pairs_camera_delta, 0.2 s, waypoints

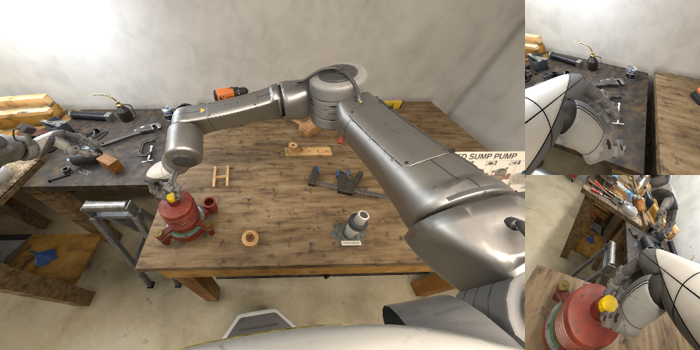R -277 63 581, 0 66 76, -97 -19 17, 20, tips 16 32 134, 25 68 135, 7 68 135, -11 44 65. L -593 -90 671, 54 24 81, 54 63 -55, 31, tips 15 -27 134, 25 -74 135, 7 -74 135, -11 -44 71. Base. Camera 690, 0 -65 -76

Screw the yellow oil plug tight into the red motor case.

R: position x=+1 y=+1 z=+0 rotation rx=-0.1 ry=+9.9 rz=+11.3 grip=-15 thumb thumb_x=+1 thumb_y=+13 thumb_z=-3 index index_x=-1 index_y=-6 index_z=-2 middle middle_x=+0 middle_y=-5 middle_z=-2 ring ring_x=+0 ring_y=+1 ring_z=-2 | L: position x=-1 y=-1 z=-1 thumb thumb_x=+0 thumb_y=+0 thumb_z=+0 index index_x=+0 index_y=+0 index_z=+0 middle middle_x=+1 middle_y=+0 middle_z=+0 ring ring_x=+0 ring_y=+0 ring_z=-1 | base forward=+0 left=+0 turn_left=+0.0
